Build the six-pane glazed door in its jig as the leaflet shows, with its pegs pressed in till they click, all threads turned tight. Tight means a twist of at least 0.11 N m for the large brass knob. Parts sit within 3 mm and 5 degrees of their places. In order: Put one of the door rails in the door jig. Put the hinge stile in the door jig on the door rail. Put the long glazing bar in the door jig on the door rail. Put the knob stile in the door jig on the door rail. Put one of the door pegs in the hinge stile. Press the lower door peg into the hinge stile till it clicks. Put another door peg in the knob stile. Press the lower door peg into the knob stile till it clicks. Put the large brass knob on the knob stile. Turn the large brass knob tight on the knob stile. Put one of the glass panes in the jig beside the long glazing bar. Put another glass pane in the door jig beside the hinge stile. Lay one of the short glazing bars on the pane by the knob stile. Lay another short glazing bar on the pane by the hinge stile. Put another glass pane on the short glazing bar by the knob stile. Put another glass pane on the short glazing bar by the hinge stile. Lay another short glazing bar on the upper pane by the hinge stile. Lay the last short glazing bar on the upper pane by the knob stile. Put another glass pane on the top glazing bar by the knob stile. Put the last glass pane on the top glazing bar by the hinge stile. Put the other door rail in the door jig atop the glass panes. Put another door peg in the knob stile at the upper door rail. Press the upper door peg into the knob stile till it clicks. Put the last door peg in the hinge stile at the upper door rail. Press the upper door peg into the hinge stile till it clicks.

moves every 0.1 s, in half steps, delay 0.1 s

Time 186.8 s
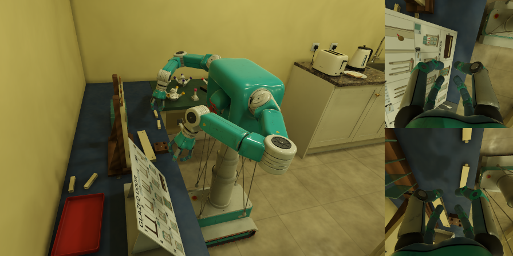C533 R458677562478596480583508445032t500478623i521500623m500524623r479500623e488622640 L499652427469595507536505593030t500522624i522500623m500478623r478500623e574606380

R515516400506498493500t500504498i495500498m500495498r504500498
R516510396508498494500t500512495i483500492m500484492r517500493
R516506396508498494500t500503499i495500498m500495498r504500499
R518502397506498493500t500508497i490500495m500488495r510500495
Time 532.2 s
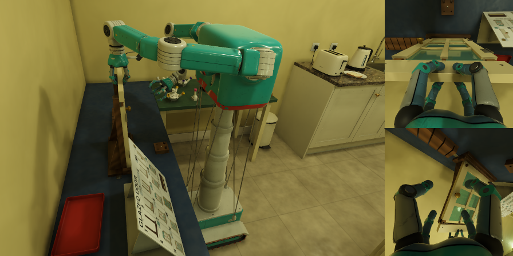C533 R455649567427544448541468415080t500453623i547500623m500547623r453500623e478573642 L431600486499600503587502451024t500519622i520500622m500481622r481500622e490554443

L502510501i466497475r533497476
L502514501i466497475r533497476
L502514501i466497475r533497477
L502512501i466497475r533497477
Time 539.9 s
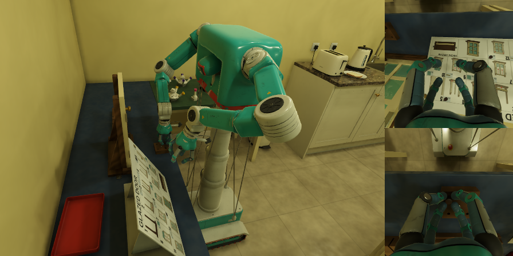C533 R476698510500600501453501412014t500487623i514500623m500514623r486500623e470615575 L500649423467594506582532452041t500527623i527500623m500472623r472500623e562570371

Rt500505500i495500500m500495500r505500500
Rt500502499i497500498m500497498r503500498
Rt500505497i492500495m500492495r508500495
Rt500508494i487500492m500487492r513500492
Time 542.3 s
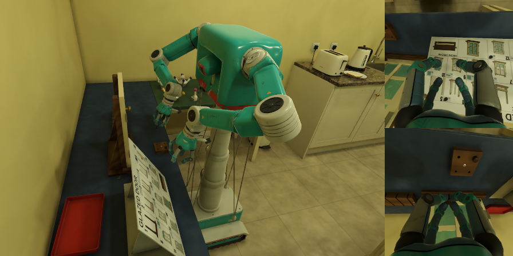C533 R464668516458588479468464412009t500489623i511500623m500511623r489500623e461602592 L500649423467594506582532452041t500527623i527500623m500472623r472500623e562570371

R452432525484498533500e490466545
R450428526483498535500e494466548
R452426525483500535500e497470545
R456424522485502535500e496472539
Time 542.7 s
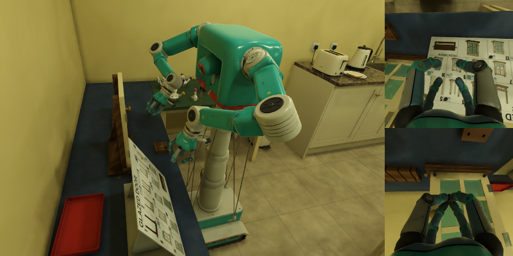C533 R454655521440574469479449417009t500489623i511500623m500511623r489500623e460597600 L500649423467594506582532452041t500527623i527500623m500472623r472500623e562570371

R459422519485502535500e500476534
R462418515485504535500e499478529
R467418513485506535500e499482518
R472416510487506536500e497482510
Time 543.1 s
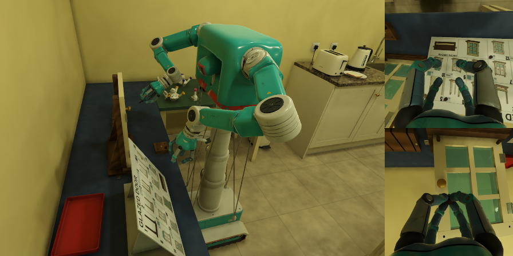C533 R444635525421550464494435424009t500489623i511500623m500511623r489500623e459590608 L500649423467594506582532452041t500527623i527500623m500472623r472500623e562570371

R480420504489506536500e497492501
R483424501489508536500e496498492
R484430497489510536500e493502481
R483438495491512535500e493504475
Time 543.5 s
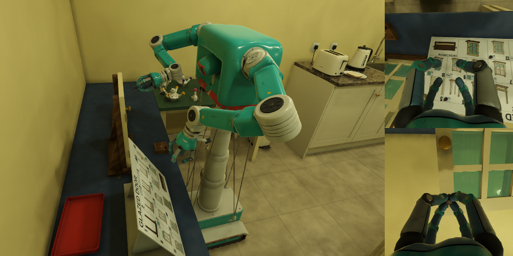C533 R440618525409524465508429430009t500489623i511500623m500511623r489500623e458588607 L500649423467594506582532452041t500527623i527500623m500472623r472500623e562570371

R480456492494512534500e494510471
R478472489497510530500e494510471
R481486492497508522500
R485494495500506515500
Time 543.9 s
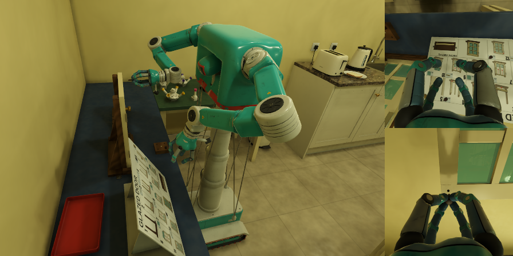C533 R436611524404504471518430431009t500489623i511500623m500511623r489500623e457590602 L500649423467594506582532452041t500527623i527500623m500472623r472500623e562570371

R490500497
R498500499499500502500
R500498500
hold
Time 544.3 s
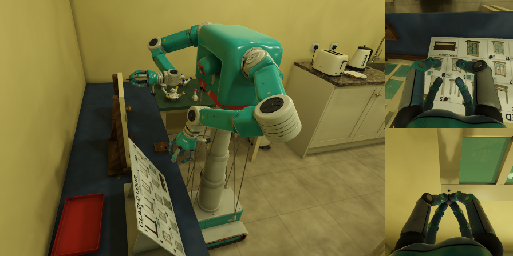C533 R434611523404500473520430431009t500489623i511500623m500511623r489500623e457591601 L500649423467594506582532452041t500527623i527500623m500472623r472500623e562570371

hold
hold
R496498499500502500500
R489498496
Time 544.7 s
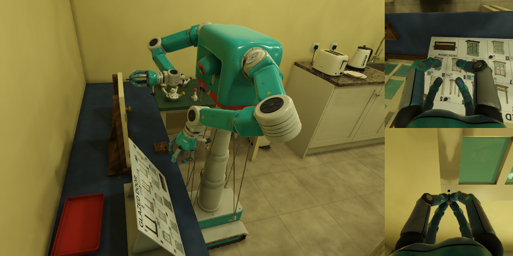C533 R433611523404500473519430431009t500489623i511500623m500511623r489500623e457591601 L500649423467594506582532452041t500527623i527500623m500472623r472500623e562570371

R487498496
R487496496
hold
hold
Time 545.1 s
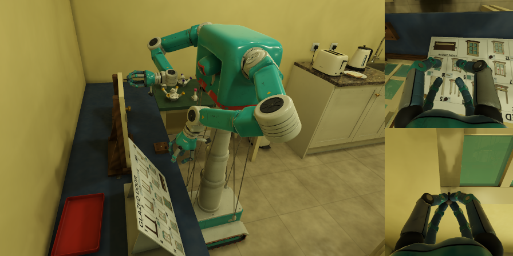C533 R430611522404500474519430431009t500489623i511500623m500511623r489500623e457590600 L500649423467594506582532452041t500527623i527500623m500472623r472500623e562570371

R502498501
hold
hold
R496498499
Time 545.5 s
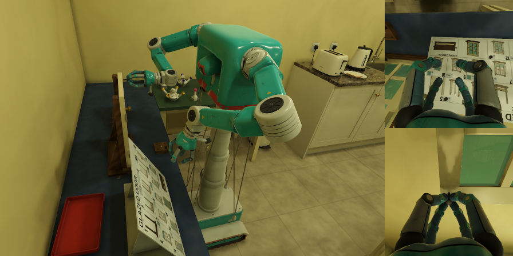C533 R430611522404500474519430431009t500489623i511500623m500511623r489500623e457590600 L500649423467594506582532452041t500527623i527500623m500472623r472500623e562570371

R490498497
R489496496
R490496499
hold
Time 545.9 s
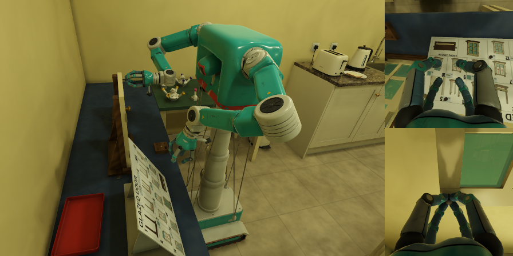C533 R428611522404500474519430431009t500489623i511500623m500511623r489500623e457590600 L500649423467594506582532452041t500527623i527500623m500472623r472500623e562570371

hold
R500498500
hold
Rt500510494i485500492m500485492r515500492
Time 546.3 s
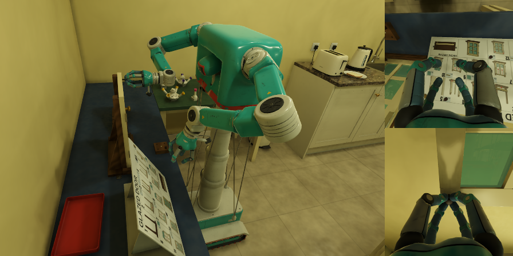C533 R428611522404500474519430431009t500489623i511500623m500511623r489500623e457590600 L500649423467594506582532452041t500527623i527500623m500472623r472500623e562570371

R496498499t500514491i480500487m500480487r520500487
R492498498t500515491i479500487m500479487r521500487
R490496497r521500486
R490496497m500479487
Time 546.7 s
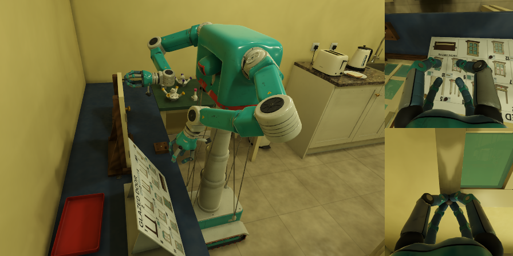C533 R427611521404500474519430431008t500490622i511500622m500511622r490500622e456590600 L500649423467594506582532452041t500527623i527500623m500472623r472500623e562570371

R490498497
Rt500511494i484500491m500484491r516500491
Rt500504498i494500497m500494497r506500497
Rt500499500i501500500m500501500r499500500
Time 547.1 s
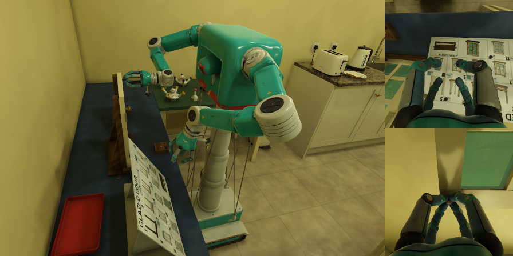C533 R426611521404500474519430431008t500489622i511500623m500511622r490500622e456589600 L500649423467594506582532452041t500527623i527500623m500472623r472500623e562570371

Rt500498500i502500500m500502500r498500500
Rt500497500i503500500m500503500r497500500
Rt500497500i503500500m500503500r497500500
hold
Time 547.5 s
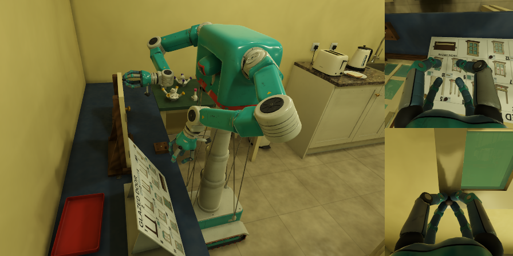C533 R426611521404500474519430431014t500486623i514500623m500514623r486500623e456589600 L500649423467594506582532452041t500527623i527500623m500472623r472500623e562570371

Rt500498500i502500500m500502500r497500500
R504496501i502500500m500502500e497494497
R511496504t500498500
R521498506
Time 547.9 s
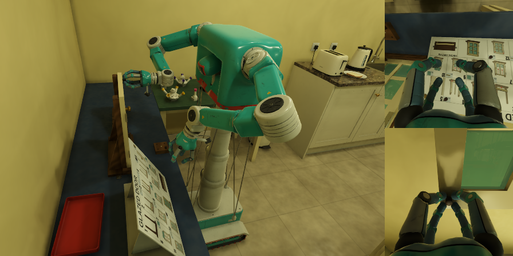C533 R427611521404500474519430431019t500484623i516500623m500516623r484500623e456589600 L500649423467594506582532452041t500527623i527500623m500472623r472500623e562570371

R525498508
R523498507
R515498505
hold
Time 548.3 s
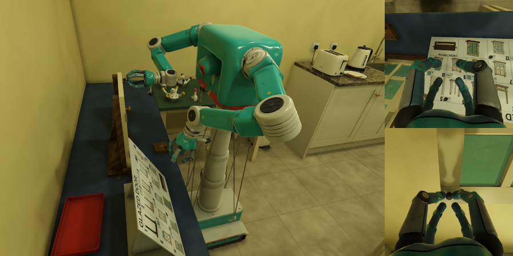C533 R431611522404500474519430431020t500483623i517500623m500517623r483500623e457590600 L500649423467594506582532452041t500527623i527500623m500472623r472500623e562570371

hold
Rt500503500i497500500m500497500r503500500
Rt500504500i496500500m500496500r504500500
Ri496500500
Rt500504500i495500500m500496500r504500500
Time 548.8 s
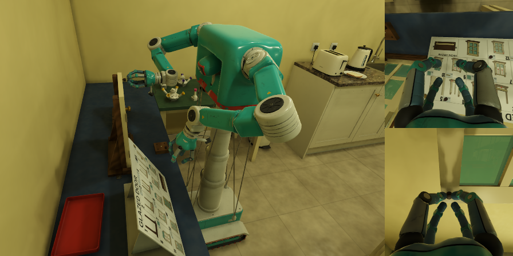C533 R431611522404500474519430431014t500486623i514500623m500514623r486500623e457590600 L500649423467594506582532452041t500527623i527500623m500472623r472500623e562570371

Rt500504500i495500500m500496500r504500500
Rt500504500i495500500m500496500r504500500
Rt500504500i495500500m500495500r505500500
Rt500504500i495500500m500495500r505500500
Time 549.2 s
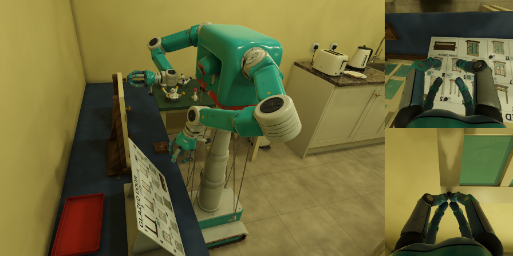C533 R431611522404500474519430431007t500490623i509500623m500510623r490500623e457590600 L500649423467594506582532452041t500527623i527500623m500472623r472500623e562570371

Rt500504500i495500500m500495500r505500500
Rt500505501i494500500m500494500r506500500
R500496500t500505500i495500499
R494496498t500505497i491500495m500492496r508500496
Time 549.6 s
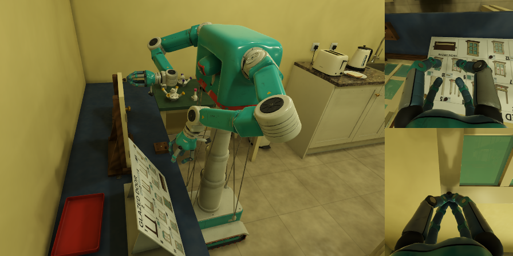C533 R431611522404500474519430431002t500493625i507500625m500508625r492500625e457590600 L500649423467594506582532452041t500527623i527500623m500472623r472500623e562570371

R490498497t500506496i491500495m500491495r509500495
R490498499t500506497m500491496
R490496499t500507497i490500495m500490495r510500495
R487496500
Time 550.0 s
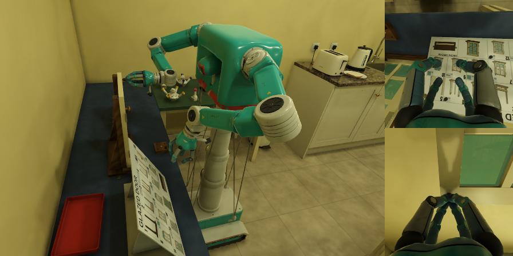C533 R429611522404500473519430431000t500493624i507500625m500507625r493500625e457590600 L500649423467594506582532452041t500527623i527500623m500472623r472500623e562570371

R484496499m500490495
R482496499i490500497m500491495r510500496
R480496498i489500498
R480496498i490500496r509500495
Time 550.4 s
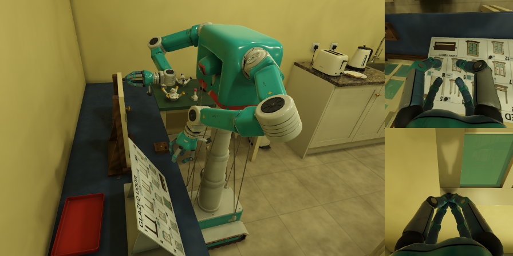C533 R428611521404501473519430431001t500493625i506500626m500507625r493500625e457589601 L500649423467594506582532452041t500527623i527500623m500472623r472500623e562570371

Rt500506496i492500495r509500495
Ri493500494m500491495r508500495
hold
hold
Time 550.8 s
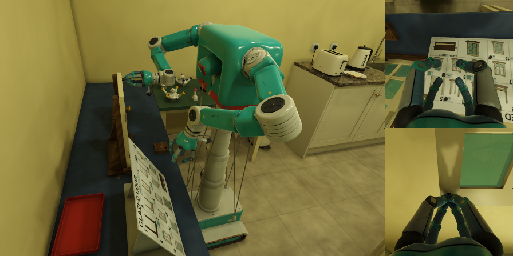C533 R428611521404501473519430431001t500493624i507500625m500507625r493500624e457589601 L500649423467594506582532452041t500527623i527500623m500472623r472500623e562570371

Rt500505497
R487496500i492500496
R492496500i490500498e497494495
R497498501e497496495
R500498500i493500496m500492496
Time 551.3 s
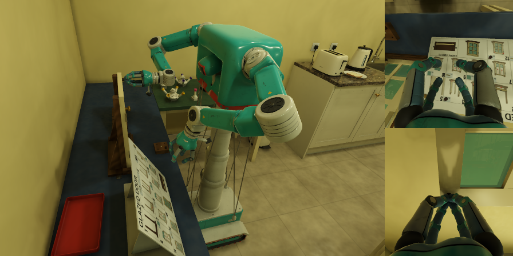C533 R428611521404500473519430431001t500493624i507500625m500507624r493500624e456589600 L500649423467594506582532452041t500527623i527500623m500472623r472500623e562570371

R500498500
R506496502i493500495
R510496503t500505497i491500497
R515498505i491500497
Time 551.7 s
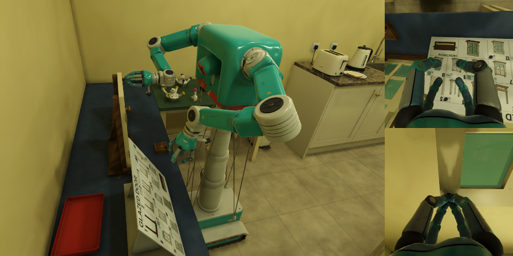C533 R428611522404500474519430431001t500493624i507500625m500507625r493500624e456589600 L500649423467594506582532452041t500527623i527500623m500472623r472500623e562570371

R523498507i493500495m500493495r507500496
R532498510
R539498510i494500495m500493496
R535496509t500499499i499500498m500499498r501500498e513526506
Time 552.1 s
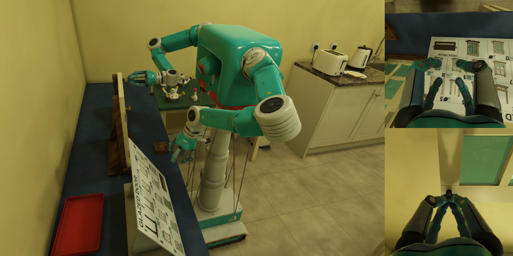C533 R433611523404500474519430431001t500493623i507500625m500507624r493500624e457591600 L500649423467594506582532452041t500527623i527500623m500472623r472500623e562570371

R525496508t500490499i510500499m500509499r491500499e516528509
R513496504t500484499i517500499m500516499r484500499e514522509
Ri516500500m500516500r484500500e509514505
Rm500511500
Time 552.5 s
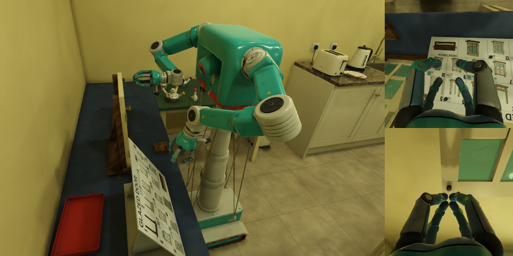C533 R438611524404500474519430431014t500485623i513500623m500513622r488500623e460596602 L500649423467594506582532452041t500527623i527500623m500472623r472500623e562570371

R502498501i505500500r495500500
Rt500500501i501500500m500501500
hold
Ri499500500
Rm500499500r501500500
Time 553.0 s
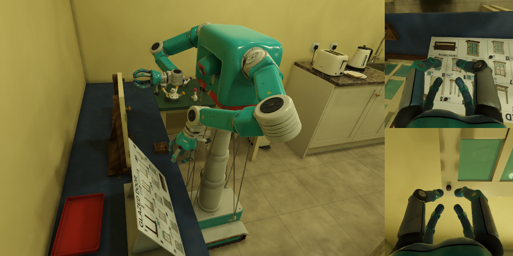C533 R438611524404500474519430431032t500477623i523500623m500523623r477500623e460597602 L500649423467594506582532452041t500527623i527500623m500472623r472500623e562570371

L499498502t500495500i496500500m500503500r503500500
R501500503503502497500t500501500i499500500m500499500e505506504 L496502513501500498500i495500500m500509500r509500500
R502506507507502492500e512514510 L491510531500500494500t500494500m500507500
R504524520510502486500e518518524 L482522553499498491500t500494500i495500500m500504500r504500500
R505542537512502483500 L473532573499498489500i495500500m500504500r504500500
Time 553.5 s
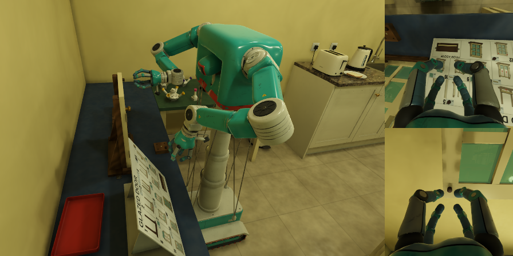C533 R438613525403505475515432428031t500478623i522500623m500522623r478500623e461598603 L498651427470595506583529452029t500522623i523500623m500479623r479500623e558572371

R509556553510498480500 L469538589499498489500t500499500i499500500m500501500r501500500e405572544
R510564564509494478500 L470540597499500491500t500494497i491500496m500510496r510500496e405572557
R514566571506492479500 L469540601498500493500t500499500i498500500m500502500r501500500e410570567
R519566573504490480500 L471540602499500491500t500494498i493500498m500506498r506500498
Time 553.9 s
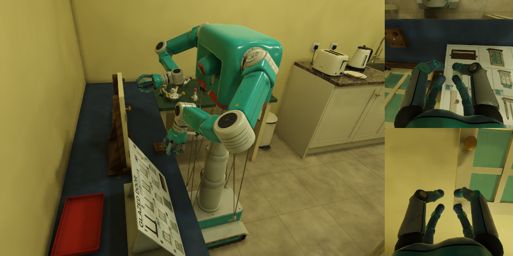C533 R440626537406522474507436424031t500478623i522500623m500522623r478500623e466598615 L492660446477597505585523453020t500517622i518500622m500484622r484500622e539587380

R525562575501488482500 L473538601499500491500t500492496i489500495m500510495r510500495
R529556576501486484500 L473536601499500491500t500502500i502500501m500498501r498500501
R537554576500480481500 L473536602499500491500t500505502
R542550574500478481500 L475536603499500491500m500492504r492500504
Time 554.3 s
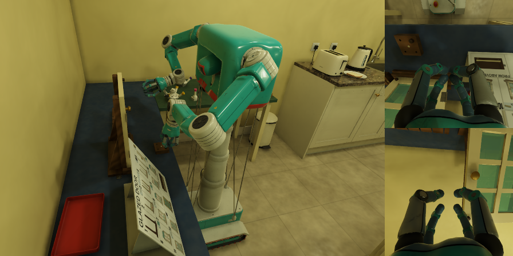C533 R445640553413534465506436423030t500478623i522500623m500522623r478500623e475591632 L485669468484599504587516453011t500513621i512500620m500488620r488500620e523601398

R539538562499478483500e538444554 L475536601499500491500
R534526546498478487500 L476538597499500489500
R524516530497482491500 L477544587498500487500
R517510520498490493500 L481546574498500487500
